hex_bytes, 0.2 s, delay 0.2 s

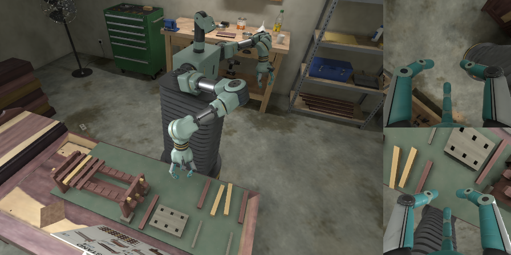R -19 783 564, 4 99 -15, -92 10 38, 43, tips 0 -29 147, 25 14 146, -26 15 146. L 487 696 1215, 19 97 -18, -63 -2 -77, 59, tips 0 37 146, 33 -19 147, -33 -19 147. Base. Camera 969, 2 67 74, 100 -3 0

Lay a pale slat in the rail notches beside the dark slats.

7765F49C8806799808B32800800800800800800800800800800800800800800800947800800800800800800800800800800800800
